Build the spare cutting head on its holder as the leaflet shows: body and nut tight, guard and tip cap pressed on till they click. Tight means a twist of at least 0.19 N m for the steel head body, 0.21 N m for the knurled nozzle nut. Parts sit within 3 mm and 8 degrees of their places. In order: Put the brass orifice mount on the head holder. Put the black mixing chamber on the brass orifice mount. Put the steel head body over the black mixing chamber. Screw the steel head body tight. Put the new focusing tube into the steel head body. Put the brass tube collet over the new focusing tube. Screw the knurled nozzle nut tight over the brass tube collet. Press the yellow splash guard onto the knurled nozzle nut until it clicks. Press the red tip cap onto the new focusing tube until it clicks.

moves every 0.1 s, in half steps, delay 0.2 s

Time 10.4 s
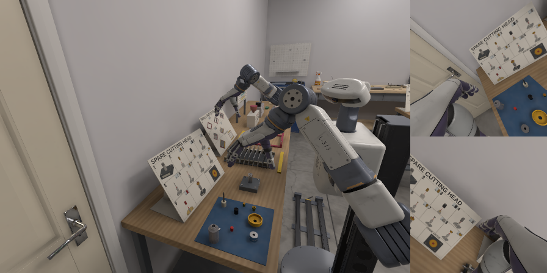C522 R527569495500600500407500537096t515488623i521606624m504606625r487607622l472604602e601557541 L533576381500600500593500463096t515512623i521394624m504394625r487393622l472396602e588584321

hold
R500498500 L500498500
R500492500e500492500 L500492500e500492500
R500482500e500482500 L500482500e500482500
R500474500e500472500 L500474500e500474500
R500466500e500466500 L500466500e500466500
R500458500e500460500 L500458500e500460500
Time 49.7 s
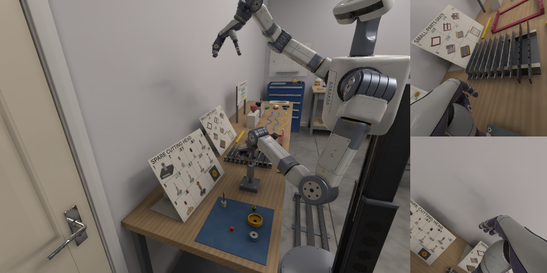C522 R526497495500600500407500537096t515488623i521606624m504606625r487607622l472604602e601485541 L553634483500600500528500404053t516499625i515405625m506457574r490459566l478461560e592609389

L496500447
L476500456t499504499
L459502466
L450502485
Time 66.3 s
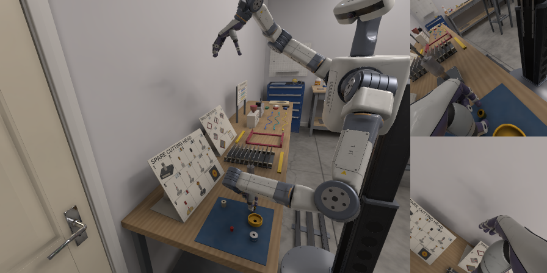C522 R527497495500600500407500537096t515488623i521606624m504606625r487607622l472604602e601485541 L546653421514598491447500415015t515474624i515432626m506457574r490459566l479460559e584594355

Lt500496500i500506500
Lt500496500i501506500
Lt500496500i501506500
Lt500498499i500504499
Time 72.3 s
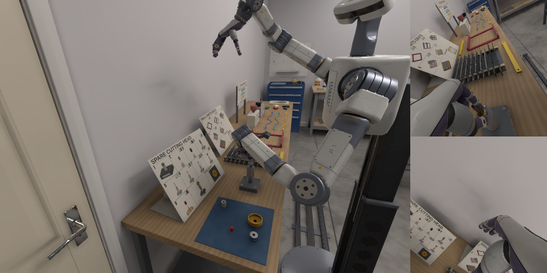C522 R527497495500600500407500537096t515488623i521606624m504606625r487607622l472604602e601485541 L551624466517598498489500401004t516467624i516441625m507455563r490457556l478458551e577599376

hold
hold
hold
Lt500492498i501508498
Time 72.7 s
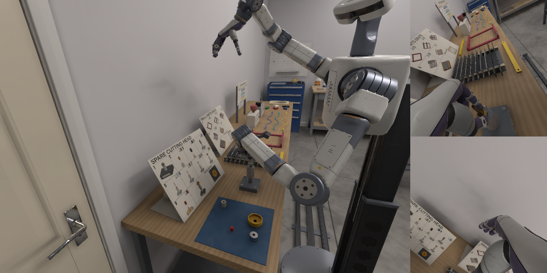C522 R527497495500600500407500537096t515488623i521606624m504606625r487607622l472604602e601485541 L551624466517598498489500401004t516467624i516441625m507455563r490457556l478458551e577599376

Lt500499500i501498501m499501504
Lt500513502i501481503m499501526r500501502l500500501
Lt499531502i504464501m498477554r500502504l500500502
Lt499539499i506462498m498442555r500502507l500501503
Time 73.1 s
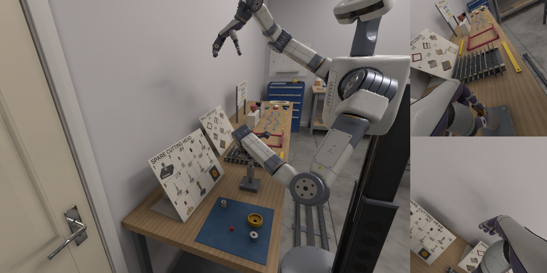C522 R527497495500600500407500537096t515488623i521606624m504606625r487607622l472604602e601485541 L551624466517598498489500401005t516467625i516439626m506456565r490457556l478458551e577599376

Lt500530497i505479498m501445534r500501505l500502504
Lt500519496i505486497l500501503
Lm502484500r500500502
Lr500500502l501500502
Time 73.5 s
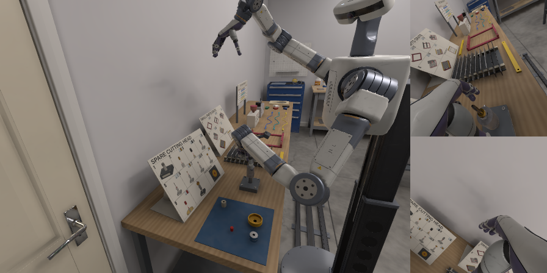C522 R527497495500600500407500537096t515488623i521606624m504606625r487607622l472604602e601485541 L551625466517598497489499401088t515506625i522400626m505405625r490459563l478460555e577599376

L500498500t500496501i500502500m500503500r500501503l501501504
L500480500t500489502i500512501m500512500
L499454498t500485501i500511500m500512500r500500501
L499428494t500488500i500507499m500512500
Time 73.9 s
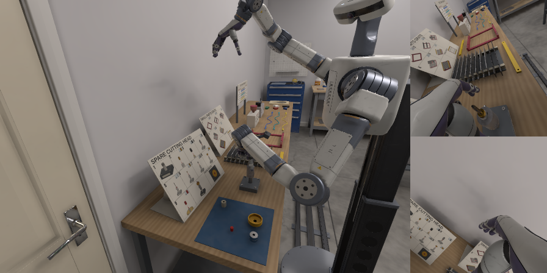C522 R527497495500600500407500537096t515488623i521606624m504606625r487607622l472604602e601485541 L551624466517598498489500401096t515510624i524399626m506399625r490460566l479461559e577599376

L498412486t500491499i500507499m500512500
L493428459t500489500i500511500m500512500
L488460429t500487500i500512500m500512500
L485498411t500489500i500512500m500505500
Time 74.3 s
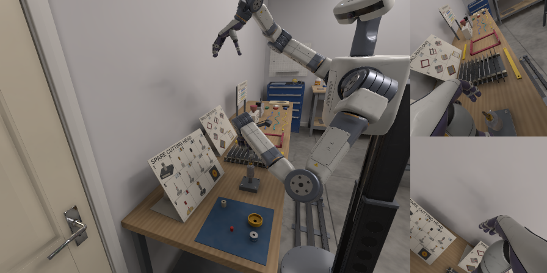C522 R527497495500600500407500537096t515488623i521606624m504606625r487607622l472604602e601485541 L551609464517599498489500401066t515494624i524411625m506416625r490460566l479461560e572596376

L484528404t500497500i500505500m500504500e541490423
L485544406t500498500i500504500
L486548408500500500500m500502500
L486548408t499500500
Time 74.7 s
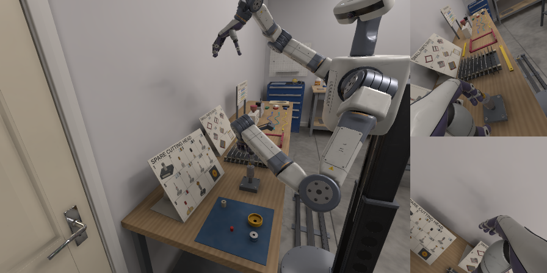C522 R527497495500600500407500537096t515488623i521606624m504606625r487607622l472604602e601485541 L548609445517598498489500401045t515484624i524424626m506424625r490460566l479461560e576592363

L484550409t500496500i500503500m500502500
L484550409t500498500i500501500m500500499
L485550406m500499500
L486548408i500499500m500499500
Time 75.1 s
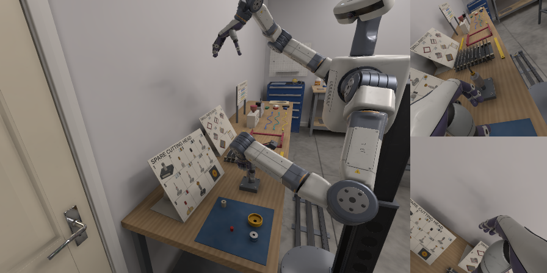C522 R527497495500600500407500537096t515488623i521606624m504606625r487607622l472604602e601484541 L545620425517598498489500401041t515482624i524426626m506426625r490460566l479461560e586588348

L486548408e533484466
L484548409
L484548409
L486548412
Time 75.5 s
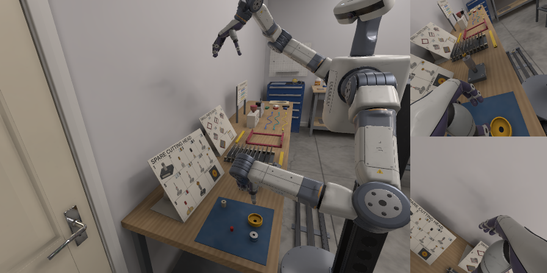C522 R527497495500600500407500537096t515488623i521606624m504606625r487607622l472604602e601485541 L541630406517599498489500401041t515481624i524426626m506425625r490460566l479461560e593584338

L486546419
L489542435
L493538455
L497526477
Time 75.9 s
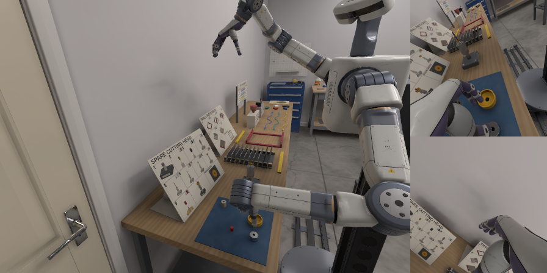C522 R527497495500600500407500537096t515488623i521606624m504606625r487607622l472604602e601485541 L538640388517598498489500401041t515481624i524425626m506425625r490460566l479461560e597581334

L499510492
hold
hold
L501522506
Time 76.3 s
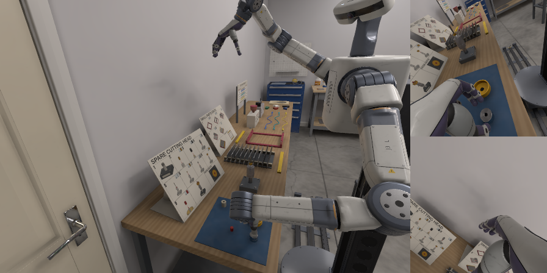C522 R527497495500600500407500537096t515488623i521606624m504606625r487607622l472604602e601485541 L538644383517598498489500401041t515481624i524425626m506425625r490460566l479461560e598582335

L502544510
L501546508
L499534503
L498520501
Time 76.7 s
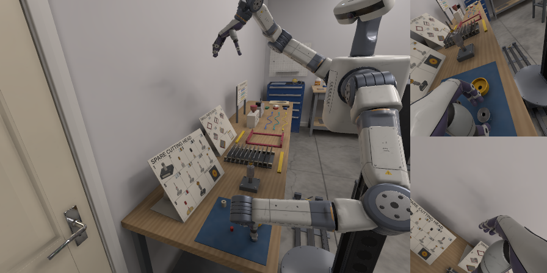C522 R527497495500600500407500537096t515488623i521606624m504606625r487607622l472604602e601485541 L538650384517598498489500401041t515481624i524425626m506425625r490460566l479461560e598584336

hold
hold
hold
Lt500495500i500506500m500505500
hold
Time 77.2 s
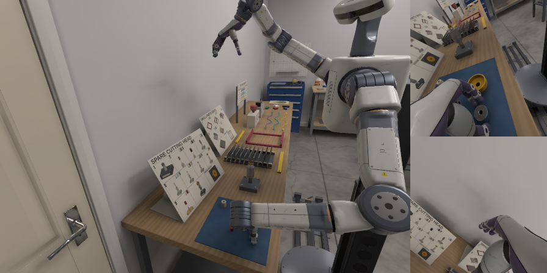C522 R527497495500600500407500537096t515488623i521606624m504606625r487607622l472604602e601485541 L538653385517599498489500401041t515481624i524425626m506425625r490460566l479461560e597586338

Lt500495500i500506500m500505500
Lt500496500i500506500m500505500
Lt500496500i500506500m500505500
Lt500496500i500506500m500505500
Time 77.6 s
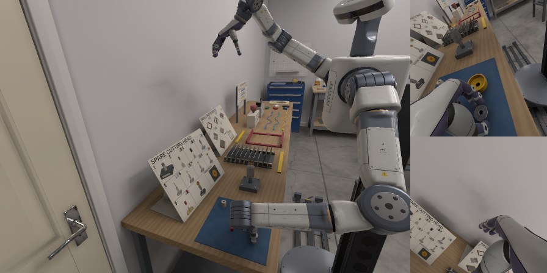C522 R527497495500600500407500537096t515488623i521606624m504606625r487607622l472604602e601485541 L538653385517599498489500401030t515476624i524432626m506430625r490460566l479461560e597586338

Lt500501500i500501500m500505500
Lm500505500
Lt500494499i499505499m500501500
Lt501488497i499507498m500501498r500500498l500500498
L502498499t500490498i499505499m500500499r500500497l501500497
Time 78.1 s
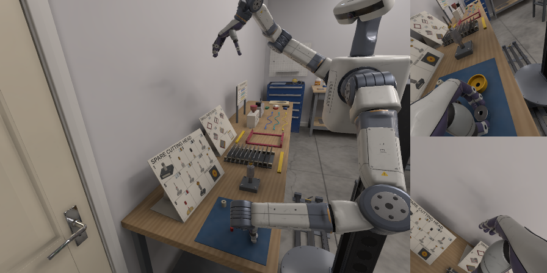C522 R527497495500600500407500537096t515488623i521606624m504606625r487607622l472604602e601485541 L538653385517599498489500401026t515476625i524435626m506436626r490460566l479461560e597586338

L502480504t501490498m500502499
L501460513500498500500i499506498m500503499r500500497l501499497
L505446535500494500500r500500497
L510442559500490500500t501490498i499507498m500504499l500500498
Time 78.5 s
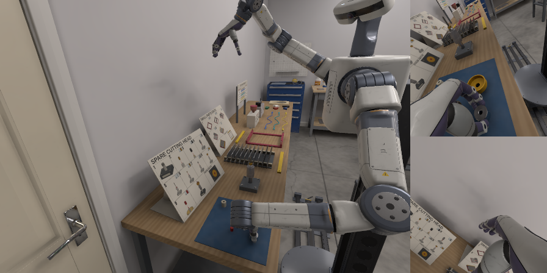C522 R527497495500600500407500537096t515488623i521606624m504606625r487607622l472604602e601485541 L538652385517598498489500401024t515474624i524435626m506435625r490460563l479461557e598585338

L513442579500484500500t501489497r500500497l500500498
L515444589500482500500t501487497i499508498m500504498l500500498
L515448594502480499500r500500497l500499498
L514450597502478499500m500505498r499499498l500499498
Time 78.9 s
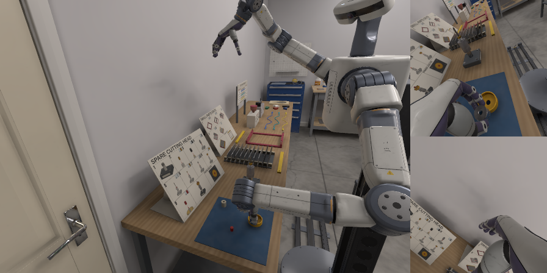C522 R527497495500600500407500537096t515488623i521606624m504606625r487607622l472604602e601485541 L540640396517599499496499400023t515474624i524436626m506435625r491460560l479460555e599584336

L515450594500476500500t502488497
L515448594500474500500e490528533
L517450593502474499500r500499499l500499499
L516450596502476499500
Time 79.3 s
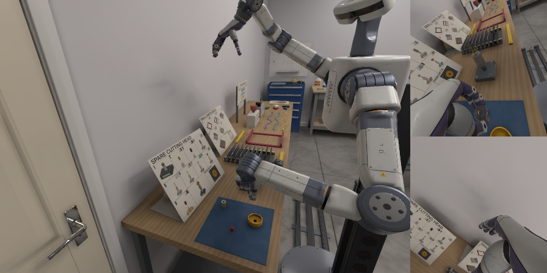C522 R527497495500600500407500537096t515488623i521606624m504606625r487607622l472604602e601485541 L543629416517599501512499401023t515473624i524436626m507435625r490459558l479459552e597587340

L516450596500476500500
L515450594500476500500r500499499
L516450596502478499500e468536577
L516450596503480501500e466534587
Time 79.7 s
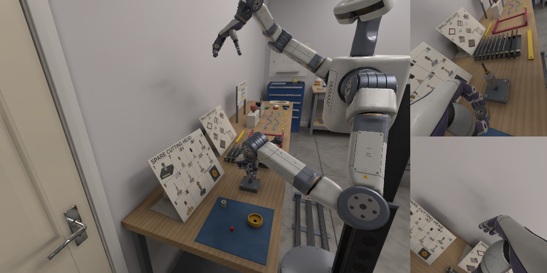C522 R527497495500600500407500537096t515488623i521606624m504606625r487607622l472604602e601485541 L546619436517599504529499404023t515473624i524436626m507436625r490458557l478458551e592594350

L514456588501484502500e465526585
L513464579500486500500e467518580
L510484557e482512558
L507502536500496500500
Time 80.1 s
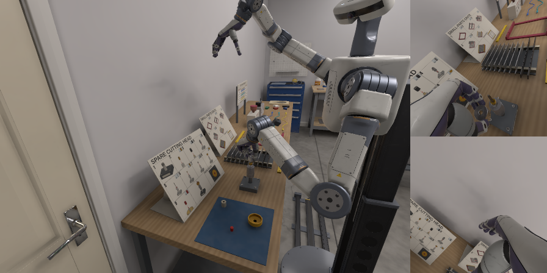C522 R527497495500600500407500537096t515488623i521606624m504606625r487607622l472604602e601485541 L550609456515599507543500410023t515473624i524436626m507436625r490458556l478458551e585600367

L504506518
hold
hold
hold
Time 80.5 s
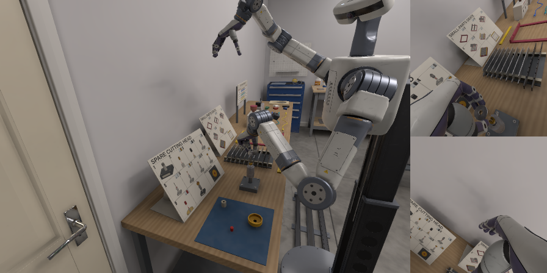C522 R527497495500600500407500537096t515488623i521606624m504606625r487607622l472604602e601485541 L551607465515599508547500412023t515473624i524436626m507436625r490458556l478458551e583602376

hold
L499504498
L501508497
L501510497
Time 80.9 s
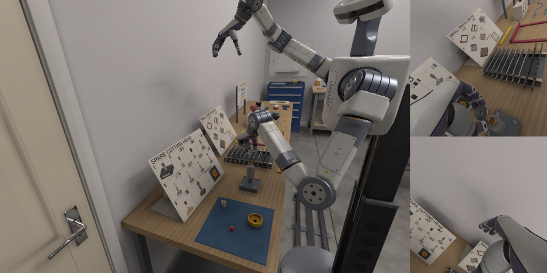C522 R527497495500600500407500537096t515488623i521606624m504606625r487607622l472604602e601485541 L551607465515599508547500412023t515473624i524436626m507436625r490458556l478458551e583602376

L500512500
L500512500
L500512500
L500510500
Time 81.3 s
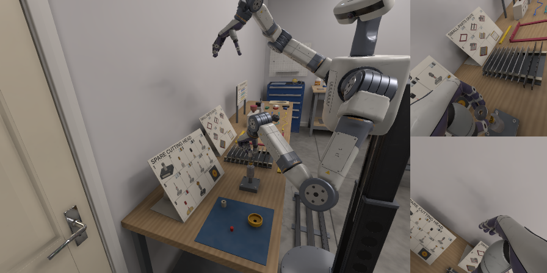C522 R527497495500600500407500537096t515488623i521606624m504606625r487607622l472604602e601485541 L551610465515599508547500412023t515473624i524436626m507436625r490458556l478458551e584603375

L500510500
L500512500
L500512500
L502512499
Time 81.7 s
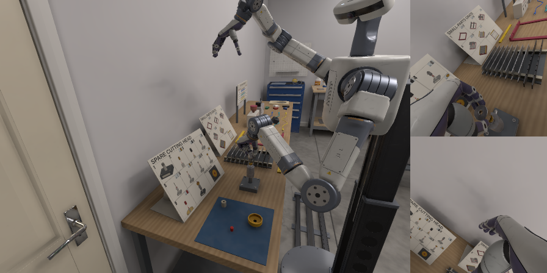C522 R527497495500600500407500537096t515488623i521606624m504606625r487607622l472604602e601485541 L551612465515599508547500412023t515473624i524436626m507436625r490458556l478458551e585603374

L500510500
L500510500
L500512500
L500512500
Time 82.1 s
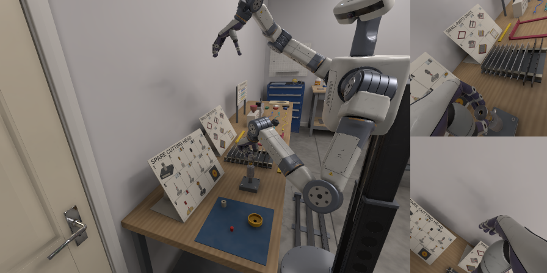C522 R527497495500600500407500537096t515488623i521606624m504606625r487607622l472604602e601485541 L551615465515599508547500412023t515473624i524436626m507436625r490458556l478458551e586603373

L500510500
L500510500
L500512500
L500512500
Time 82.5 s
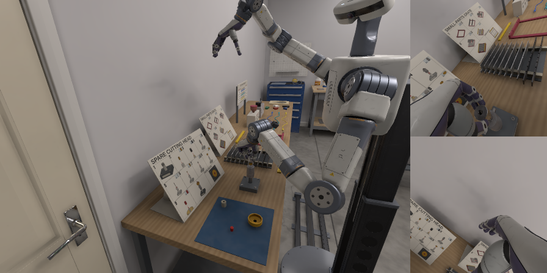C522 R527497495500600500407500537096t515488623i521606624m504606625r487607622l472604602e601485541 L551617465515599508547500412023t515473624i524436626m507436625r490458556l478458551e588604373

L500512500
L500510500
L500510500
L500510500
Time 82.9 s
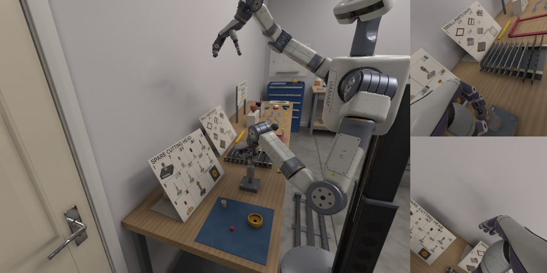C522 R527497495500600500407500537096t515488623i521606624m504606625r487607622l472604602e601485541 L551620465515599508547500412023t515473624i524436626m507436625r490458556l478458551e589604372

L500512500
L500512500
hold
L500498500
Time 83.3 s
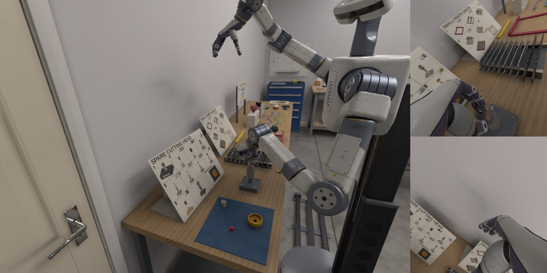C522 R527497495500600500407500537096t515488623i521606624m504606625r487607622l472604602e601485541 L551622465515599508547500412023t515473624i524436626m507436625r490458556l478458551e590604372

L499498498
hold
hold
hold
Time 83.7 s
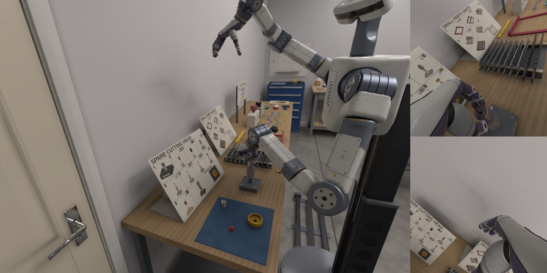C522 R527497495500600500407500537096t515488623i521606624m504606625r487607622l472604602e601485541 L551622465515599508547500412023t516473624i524436626m507436625r490458556l478458551e590604372

hold
L500502500500544500500
L499502503500588500500e424464505
L499502503499608498500
L502502504499610498500
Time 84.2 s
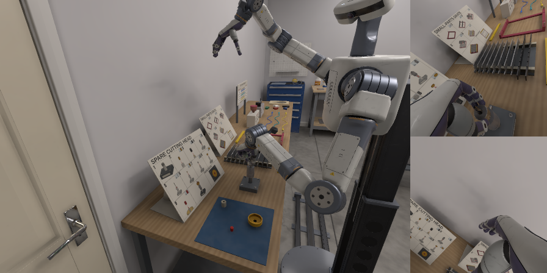C522 R527497495500600500407500537096t515488623i521606624m504606625r487607622l472604602e601485541 L551622465516599504527500404023t516473624i524435626m507435625r490458556l478458551e587603371

L502502504500610500500
L503502503500612500500e433468577
L503502503499612498500
L505502502499604498500e432444569
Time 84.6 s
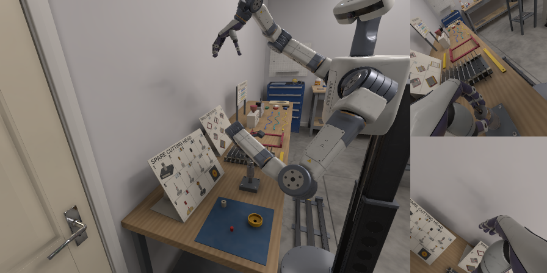C522 R527497495500600500407500537096t515488623i521606624m504606625r487607622l472604602e601485541 L551622466514599491451499413022t516473624i524435626m507436625r490458556l478458551e569594379

L503502501499564498500
L499500498500526500500t500488497m500502499r500499500
hold
hold
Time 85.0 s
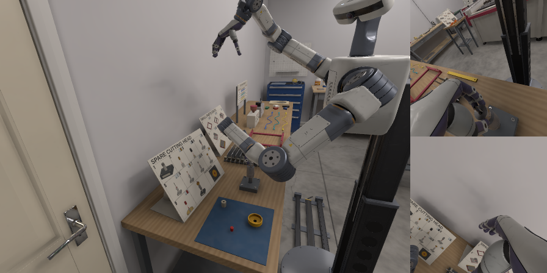C522 R526497495500600500407500537096t515488623i521606624m504606625r487607622l472604602e601485541 L551622466508598484410500455022t516473624i524436626m507436625r490458556l478458551e557585393

L503502501t500491498i499506498e494492496
L508500503t500497500i500502500m500501500e492488491
L523504507506500508500t501501500i500499500m500499500e496492480
L538508516513500519500t501502500i500496500m500496500e504502474
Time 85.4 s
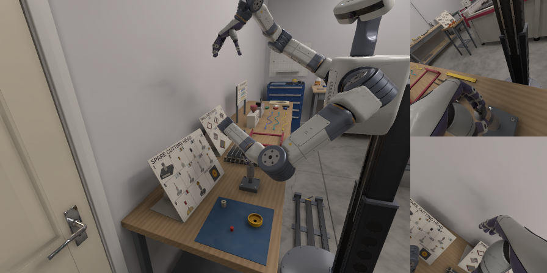C522 R527497495500600500407500537096t515488623i521606624m504606625r487607622l472604602e601485541 L552622466507598484410500456023t515474624i524436626m506436624r490457556l478458551e556585393

L540510532514492527500t501501499i500493500m500494500e511512484
L533510546512484527500t500506499i500481500m500484501r500502503l501502502
L534506548507480516500t498508499i500477500m500478501r500501503l501503503
L539502540502478505500t498503499r500502507l500501504
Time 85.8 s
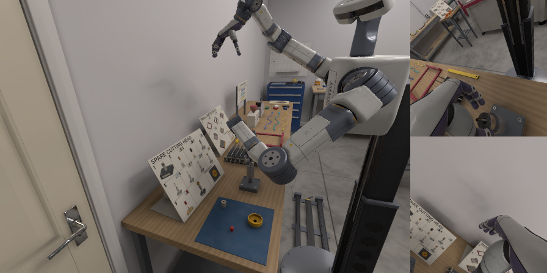C522 R526497494500600500407500537096t515488623i521606624m504606625r487607622l472604602e601485541 L556624470493599491413489452048t517494625i524431626m507431624r490457556l478458551e556584389

L541500515500478500500t503500500l500501503
L535500491500478500500t506498500i500498500r500500504
L518500472502476499500t508498501r500500502l500500502
L501500462502474499500t513500501r500500502l500500502
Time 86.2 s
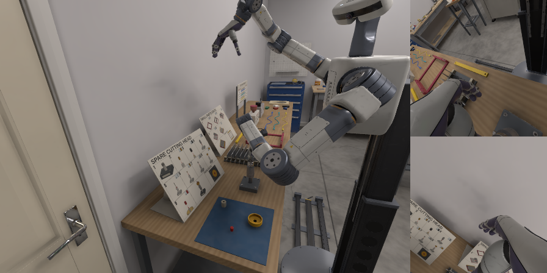C522 R526497496500600500407500537096t515488623i521606624m504606625r487607622l472604602e601485541 L562624476489599491421486440074t507499623i524410626m507411625r490460563l479461556e559587390

L478504464500474500500t515505501
L457504477500476500500t509509500r500500502l500500502
L451502502500476500500t503508500
L456502524500478500500t499505500l501500502
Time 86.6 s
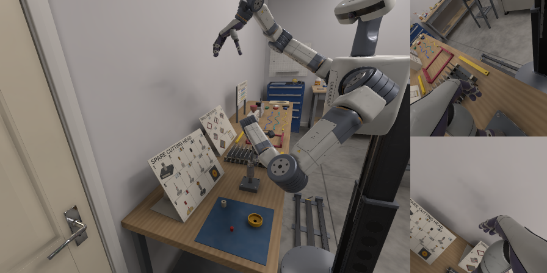C522 R527497495500600500407500537096t515488623i521606624m504606625r487607622l472604602e601485541 L562624470490599490432486428069t520494624i524410626m507411625r490459565l478461558e561588383

L474500540500478500500t495499500
L493498544500478500500
L513496540501478502500t492491501
L529498531501478502500t497488501
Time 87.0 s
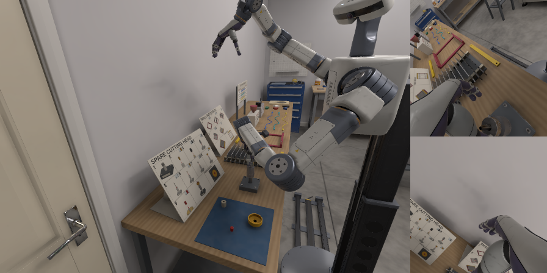C522 R526497495500600500407500537096t515488623i521606624m504606625r487607622l472604602e601485541 L553625474492599488445486418080t520505624i524410626m507411625r490459566l479461560e560588384

L535498511500478500500t503488501
L535498489500478500500t507491501
L519500470500478500500t510495501
L498502460500478500500t509500500
